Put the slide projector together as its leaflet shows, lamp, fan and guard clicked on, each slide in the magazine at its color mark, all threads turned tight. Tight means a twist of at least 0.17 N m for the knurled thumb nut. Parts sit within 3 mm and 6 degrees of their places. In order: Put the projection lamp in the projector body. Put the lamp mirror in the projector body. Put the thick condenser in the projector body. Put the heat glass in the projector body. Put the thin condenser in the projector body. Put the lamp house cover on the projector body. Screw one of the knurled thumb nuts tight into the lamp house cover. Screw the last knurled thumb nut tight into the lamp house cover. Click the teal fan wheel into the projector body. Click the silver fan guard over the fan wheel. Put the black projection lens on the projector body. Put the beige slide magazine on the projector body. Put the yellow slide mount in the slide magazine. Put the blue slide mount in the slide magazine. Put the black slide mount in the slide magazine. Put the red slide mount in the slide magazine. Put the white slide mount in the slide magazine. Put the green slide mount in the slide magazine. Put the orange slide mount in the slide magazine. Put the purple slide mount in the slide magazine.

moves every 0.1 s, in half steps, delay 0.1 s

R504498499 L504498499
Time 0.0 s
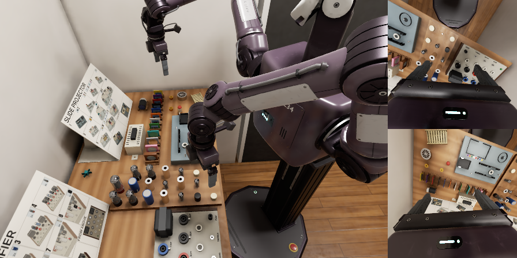C546 R461634477500600500540500408110e536553488 L503651356500600500540500408110e564540322

R504494499 L503494500
R503480497e494484499 L502482499e496484501
R502464499e494466499 L502466499e494468502
R503454500e496456498 L503454497e498458501
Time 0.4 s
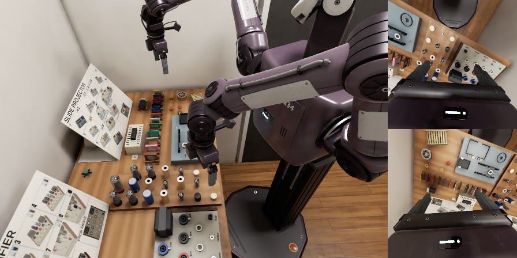C546 R461630477500600500540500408110e536549488 L503647356500600500540500408110e564536322

R504446499e496454495 L504448499e503458500
R504450499e495458497 L504452499e500460503
R504458499e494460499 L504458499e497462503
R502462499e494462499 L502462499e494462502
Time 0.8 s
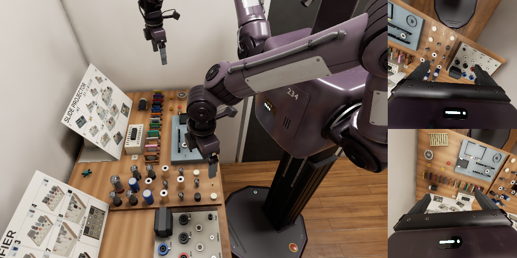C546 R461619477500600500540500408110e536540488 L503636356500600500540500408110e565526322

R502460499e494460499 L502460499e494462502
R503460497e494460499 L503462500e494462502
R504470499e495464504 L504470499e490464503
R504486499e495480504 Le490480503
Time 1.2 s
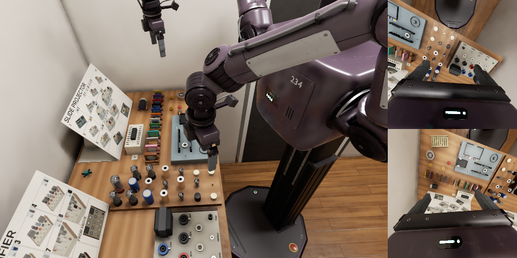C546 R461611477500600500540500408110e536531488 L503628356501600500540500408110e564518322

hold
hold
L502496499
hold
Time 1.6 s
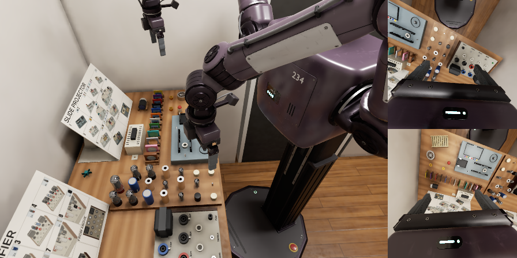C546 R461611477500600500540500408110e536531488 L503628356501600500540500408110e564517322

hold
hold
L504500499500494500500
L505504496500488500500
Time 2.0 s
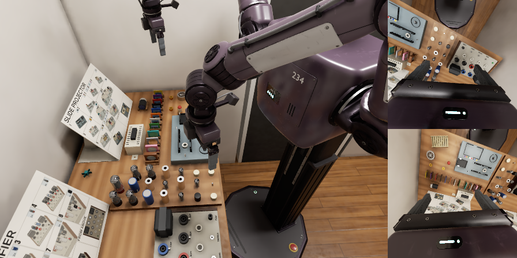C546 R461611477500600500540500408110e536530488 L503628356501600500542500409110e564517322

L505508493501484502500
L507510492501478502500e494504499
L507512492500470500500e493504503
L508516491500466500500e489506499
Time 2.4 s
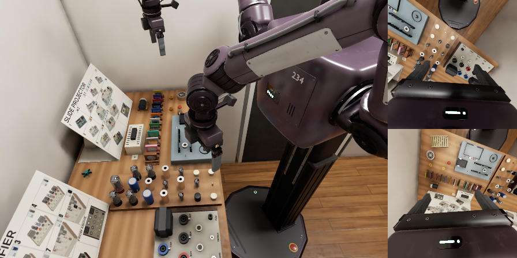C546 R461611477500600500540500408110e536531488 L504631355500600500559500420110e563518321

L510518490500460500500e488506494
L510520490500454500500e488506494
L511522488500450500500e488508492
L514524489500448500500e488510492
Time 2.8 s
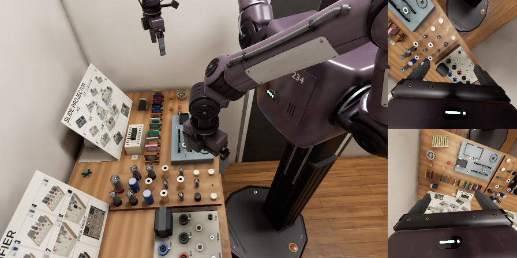C546 R461611477500600500540500408110e536530488 L506636352500600500584500446110e561519319

L516526487501442502500e487510490
L517526486501438502500e487510490
L517528486500436500500e487510490
L517530486500434500500e484512490
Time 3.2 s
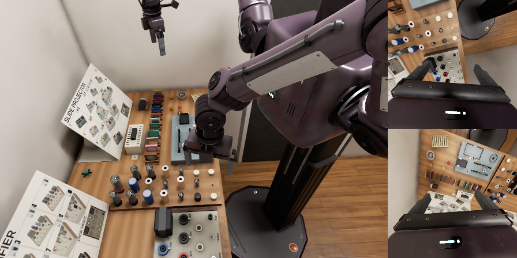C546 R461611477500600500540500408110e536531488 L508642350500600501599500485110e559521317

L519530485500430500500e486512489
L521528485500428500500e486512489
L523530487500428500500e486512489
L524530486500430500500e486514489
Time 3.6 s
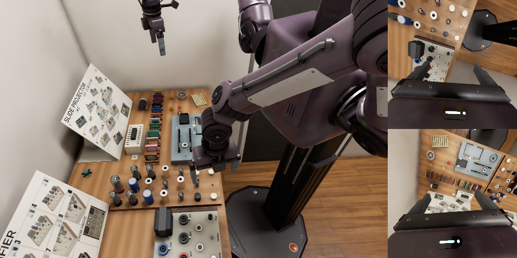C546 R461611477500600500540500408110e536530488 L513650347500600500589500545110e556523314

L524528486500428500500e487514487
L524526488501428502500e488512489
L524526488498430501500e487514490
L527526489500432500500e487514490
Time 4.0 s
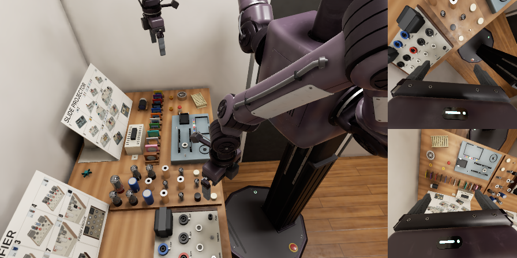C546 R461611477500600500540500408110e536531488 L518656344500600500553500585110e554526311

L525524490500434500500e488512489
L525522490500438500500e487512490
L525520490500440500500e490512490
L524520491500444500500e491512492
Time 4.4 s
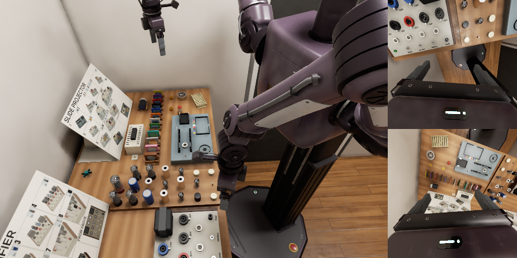C546 R461611477500600500540500408110e536530488 L522661342500600500513500599110e551529309

L522518492500448500500e491512492
L521514494500452500500e492510493
L521512494500458500500e492510493
L519512495500462500500e493508495
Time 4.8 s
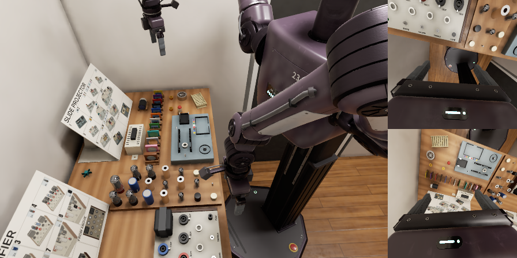C546 R461611477500600500540500408110e536530488 L526664341500600500477500597110e550531307

L515510496500468500500e495508497
L515508496500474500500e495506497
L513506497500480500500
L509504498500486500500
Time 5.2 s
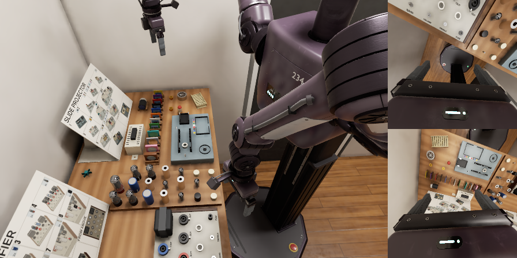C546 R461611477500600500540500408110e536530488 L529666340500600500455500589110e549532306

L506502498500492500500
L504500499500496500500
hold
hold
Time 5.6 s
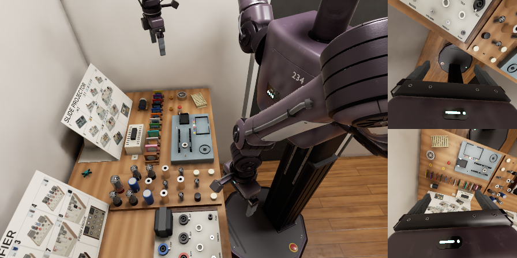C546 R461611477500600500540500408110e536530488 L529667340501600500453500588110e549533305

hold
hold
L503498497
L506498498
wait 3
R504500502
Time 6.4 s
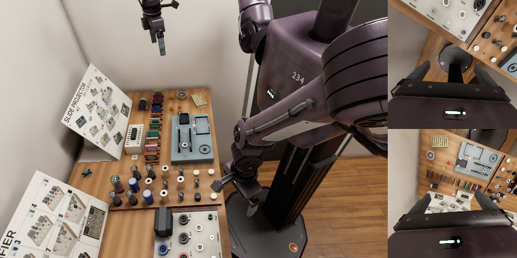C546 R461611477500600500540500408110e536530488 L530667340501600500453500588110e549533305

R506506511501496502500
R509518524500488503500e504516517
R512532537500482503500e507526528
R515546547500476503500e509534534
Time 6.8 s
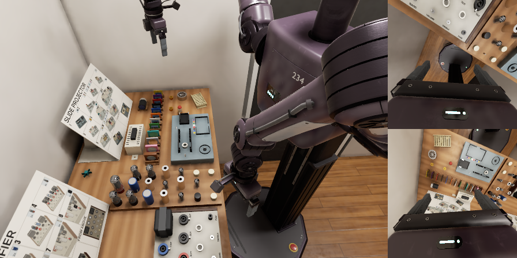C546 R462617483499600500549500413110e537534492 L530667340501600500453500588110e549533305

R519560552500470503500e512542537
R523576548500464503500e513550541
R526588541500456503500e508558542
R525596528501450502500e504564540
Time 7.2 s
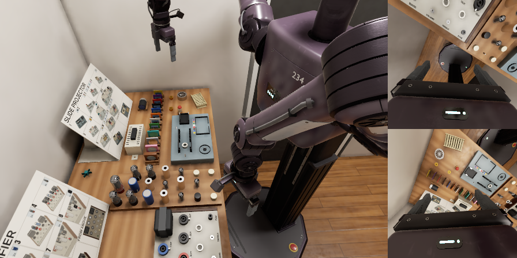C546 R466632493497600498570501429110e541544501 L530666340501600500453500588110e549533305

R527602514502448499500e498568535
R526600500502444499500e494568531
R522596490502442499500e490566526
R521586481503444500500e487560518
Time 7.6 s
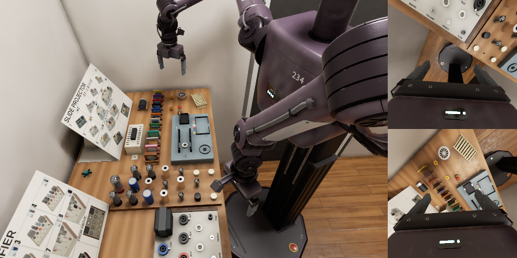C546 R471658493499600498595500469110e540559508 L530666340501600500453500588110e549533305

R517574476503448500500e482554512
R513560474503456500500e481544508
R510544477503464500500e484536505
R507530484502474499500e487524503
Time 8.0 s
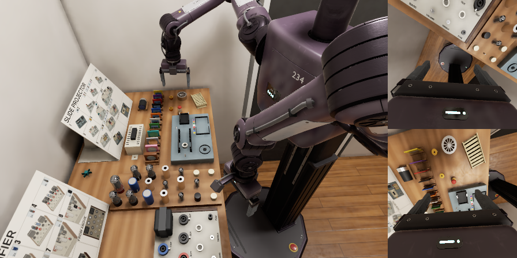C546 R473670488500600500600500501110e537569510 L530667340501600500453500588110e549533305

R505516491502486499500e491514502
hold
hold
hold
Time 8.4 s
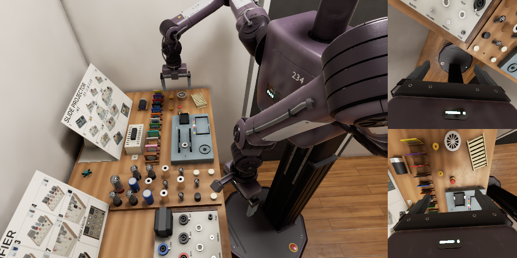C546 R473672488500600500600500505110e536570510 L530667340501600500453500588110e549533305

hold
hold
R503496497
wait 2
R504498499
hold
R504500499500500500460
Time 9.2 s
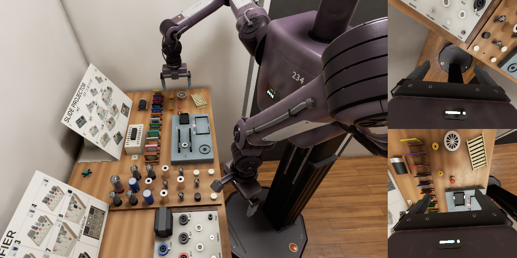C546 R474671488500600500600500504110e537570510 L530667340501600500453500588110e549533305

R504512499500498500460
R503532500500498503460
R502558499500500503460
R504576499500500500460
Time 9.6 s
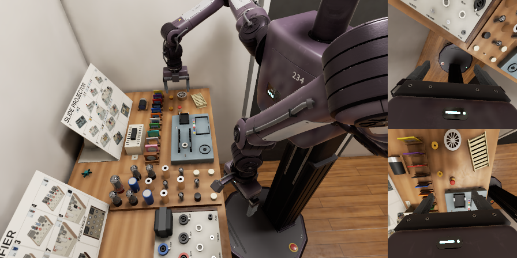C546 R474681488500600500600500505071e534572510 L530667340501600500453500588110e549533305

R504572499500500500463
R504560499
R504546499
R504534499
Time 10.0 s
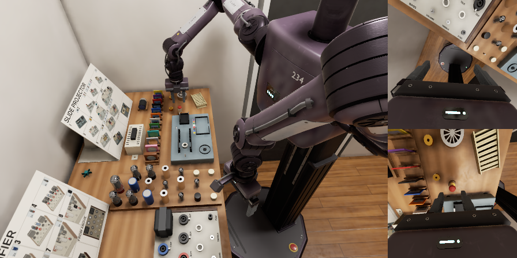C546 R474694488500600500600500505041e528576509 L530667340501600500453500588110e549533305

R504518499
hold
hold
hold
R500506497
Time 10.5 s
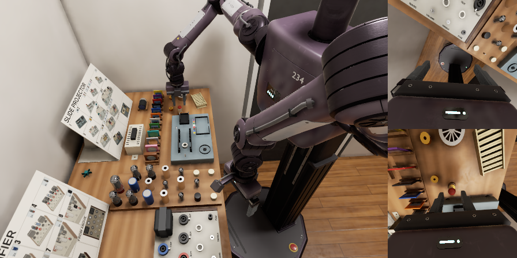C546 R474696488500600500600500505041e527577508 L530667340501600500453500588110e549533305

R499516498
R502524499
R502526499
R502524499
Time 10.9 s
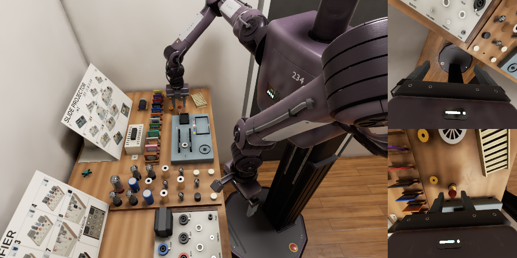C546 R474702487500600500600500505041e524580508 L530667340501600500453500588110e549533305

R503518500
R503508500
R503502497
hold
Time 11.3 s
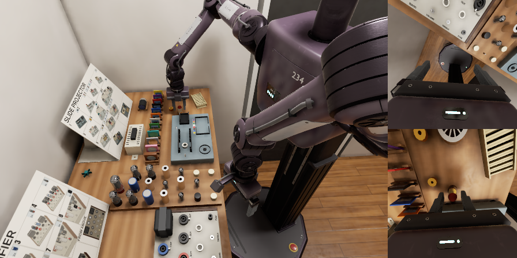C546 R474704488500600500600500505041e523581507 L530667340501600500453500588110e549533305

R502498499500500500468
hold
hold
hold
hold
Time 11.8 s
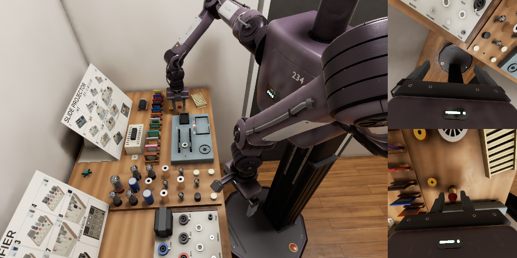C546 R474704488500600500600500505021e523581507 L530667340501600500453500588110e549533305

hold
hold
hold
R504484499
R504466499
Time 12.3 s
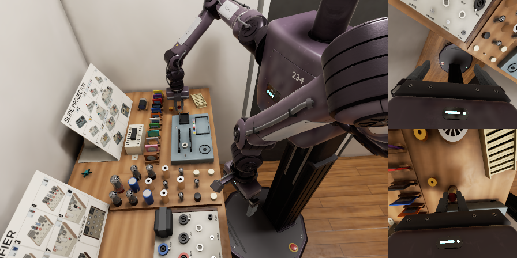C546 R474703488500600500600500505021e524580507 L530667340501600500453500588110e549533305

R502442499
R502426496
R506428479
R510440456
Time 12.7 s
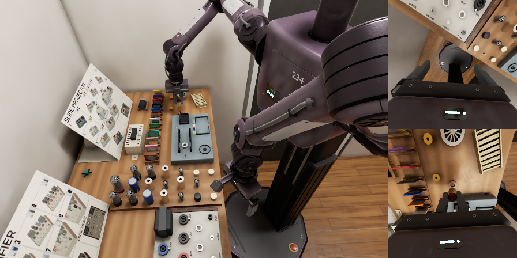C546 R474687484500600500600500505021e529574509 L530667340501600500453500588110e549533305

R512458429
R514476409
R515486401
R516490399
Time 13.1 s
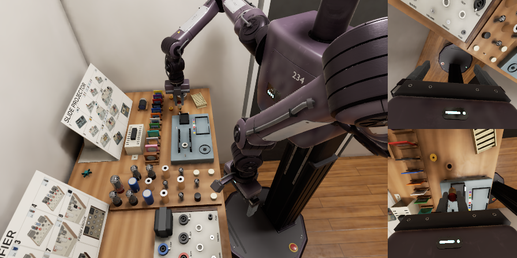C546 R477683467500600500600500505021e527577508 L530667340501600500453500588110e549533305

R516490399
R516490399
R516492399
R516494399
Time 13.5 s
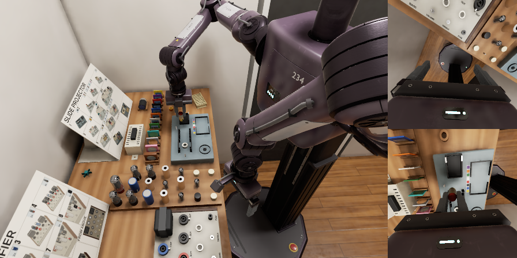C546 R480681442500600500600500505021e516586504 L530667340501600500453500588110e549533305

R516498399e431552453
R516504402
R512522423
R511540450
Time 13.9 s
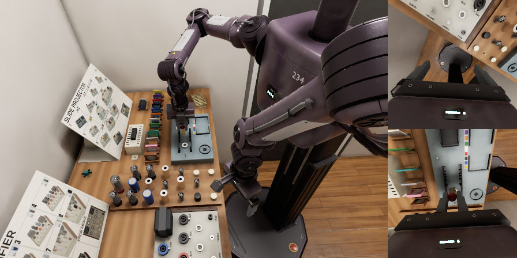C546 R482683425500600500600500505021e502597493 L530667340501600500453500588110e549533305

R508540475 L503498500
R505530493
R504516499
hold
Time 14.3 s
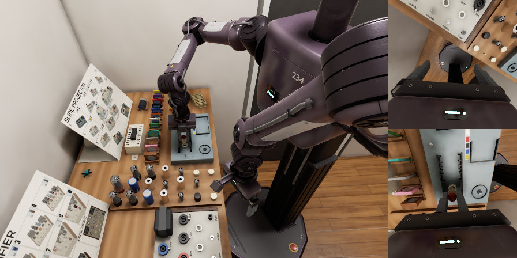C546 R483690422500600500600500505021e500601490 L530666340501600500453500588110e549533305

hold
R502498499
hold
hold
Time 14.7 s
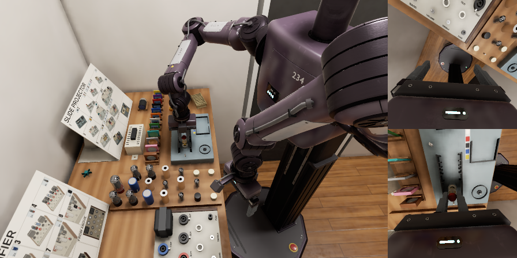C546 R483690422500600500600500505021e500601490 L530666340501600500453500588110e549533305

R503500500
R502504499
R502508499
R503508500
R504508499
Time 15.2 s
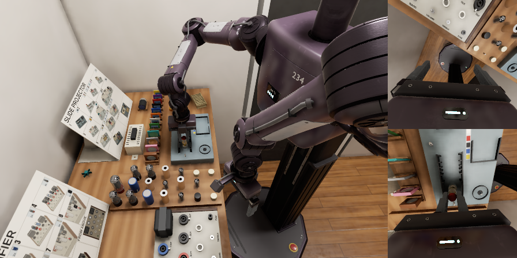C546 R483692422500600500600500505021e500602490 L530666340501600500453500588110e549533305

R502508499
R502508499
R502506499
R502506499
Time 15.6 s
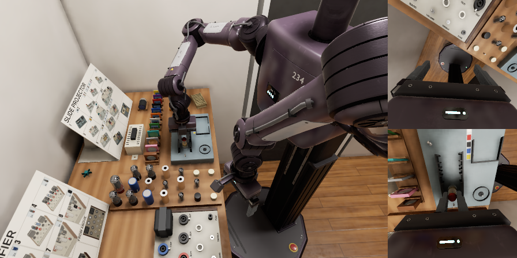C546 R483694422500600500600500505021e500603490 L530666340501600500453500588110e549533305

hold
R502498499
hold
hold
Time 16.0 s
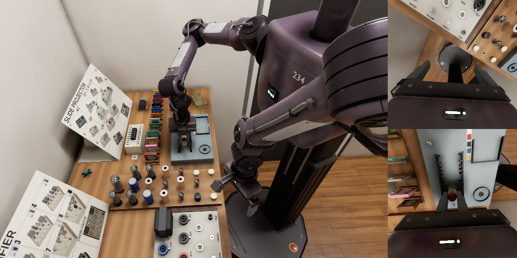C546 R483694422500600500600500505021e500603490 L530666340501600500453500588110e549533305

hold
hold
hold
R502504499
R502510499
